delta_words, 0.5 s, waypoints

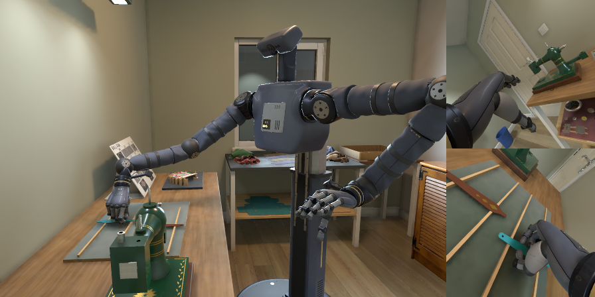R -383 446 1031, 0 100 1, 6 1 -100, 8, tips 17 30 106, 18 61 108, 6 44 71, -10 40 63, -21 39 57. L 222 307 685, -60 70 -39, 58 72 39, 96, tips 15 12 123, 21 -106 124, 4 -106 125, -13 -107 122, -28 -104 102. Base. Camera 459, 0 16 99, 100 1 0

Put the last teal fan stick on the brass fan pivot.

R right 12 up 55 away 36 ccw 4 close 1t500500499i500499499m500500500r500500500l500500500 L right 0 B500500500
